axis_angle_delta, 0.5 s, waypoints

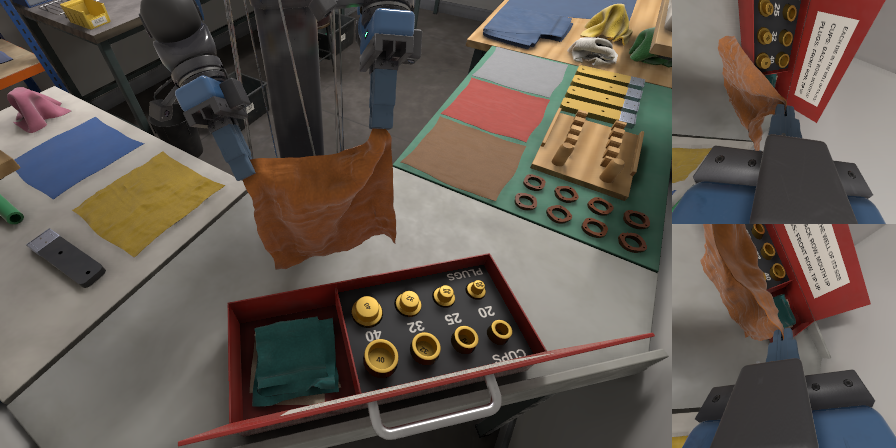R 548 -49 280, 64 35 -69, 76 -19 62, 2. L 531 147 337, 66 -10 -74, 75 8 66, 2. Base. Camera 947 58 625, -64 4 -77, 8 100 -2

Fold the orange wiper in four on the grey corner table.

right position: 1.0 -2.5 3.6; rotation: -0.81 -0.08 0.59 15.5; gripper: 0.0
left position: 0.1 -0.1 -1.5; rotation: -0.82 0.47 -0.32 1.6; gripper: 0.0
base: 0.0 0.0 0.0
